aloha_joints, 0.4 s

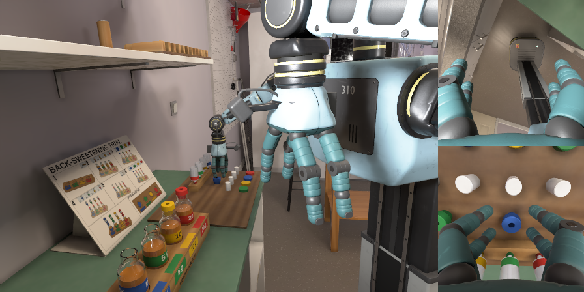R joints 77 113 -107 91 -85 61 92, 223 -635 63, 0 0 -100, 44 90 0, 46, tips 19 -31 131, 19 31 131, -19 31 131, -19 -31 131. L joints 114 64 -87 131 -66 101 -20, 331 200 331, 0 0 -100, 0 -100 0, 112, tips 19 66 131, 19 -66 131, -19 -66 131, -19 66 131. Torso joints 831. Base. Camera 517 514 485, -24 -94 -25, -96 26 -6
[1.984, 1.114, -1.511, 2.285, -1.144, 1.770, -0.351, 1.00, 0.019, 0.066, 0.131, 0.019, -0.066, 0.131, -0.019, -0.066, 0.131, -0.019, 0.066, 0.131, 1.343, 1.965, -1.867, 1.581, -1.477, 1.065, 1.608, 0.41, 0.019, -0.031, 0.131, 0.019, 0.031, 0.131, -0.019, 0.031, 0.131, -0.019, -0.031, 0.131, 0.831, 0.000, 0.000, 0.000]

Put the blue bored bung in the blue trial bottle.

[1.984, 1.113, -1.512, 2.283, -1.145, 1.770, -0.352, 1.00, 0.019, 0.066, 0.131, 0.019, -0.066, 0.131, -0.019, -0.066, 0.131, -0.019, 0.066, 0.131, 1.335, 1.925, -1.921, 1.543, -1.457, 1.004, 1.601, 0.41, 0.019, -0.031, 0.131, 0.019, 0.031, 0.131, -0.019, 0.031, 0.132, -0.019, -0.031, 0.131, 0.831, 0.000, 0.000, 0.000]
